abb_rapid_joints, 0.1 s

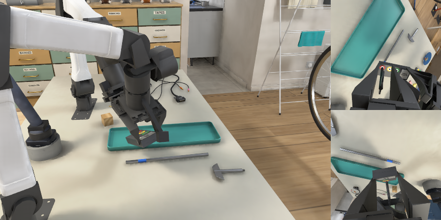R joints 32 2 103 65 70 -87, 325 -116 118, -3 37 -93, -86 -49 -17, 54. L joints 59 -1 109 45 99 -93, 315 14 142, 37 -30 -88, 41 -80 45, 31. Camera 334 -670 477, 6 89 -46, 100 -7 0
T_ROB_R: MoveAbsJ [32.0,1.6,103.4,64.6,70.5,-87.4], vmax, fine, tool0;
T_ROB_R: g_MoveTo 53.7;
T_ROB_L: MoveAbsJ [59.0,-0.9,109.0,44.7,99.3,-93.4], vmax, fine, tool0;
T_ROB_L: g_MoveTo 31.1;

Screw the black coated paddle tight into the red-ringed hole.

T_ROB_R: g_MoveTo 43.6;
T_ROB_L: MoveAbsJ [59.0,-0.9,109.0,44.4,99.3,-91.7], vmax, fine, tool0;
T_ROB_L: g_MoveTo 45.3;
